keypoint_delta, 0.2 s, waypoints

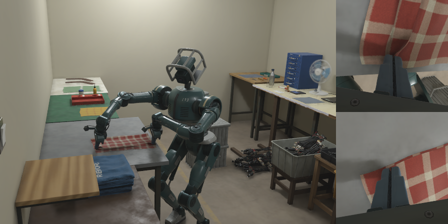R -433 810 1873, -27 91 31, -28 -38 88, 2. L -80 809 1966, -14 92 36, -27 -38 88, 2. Base. Camera 1639, 1 29 96, 100 -2 0

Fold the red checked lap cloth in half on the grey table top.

R500502499499498504502502496 L500502500501502496499498504 B500500500
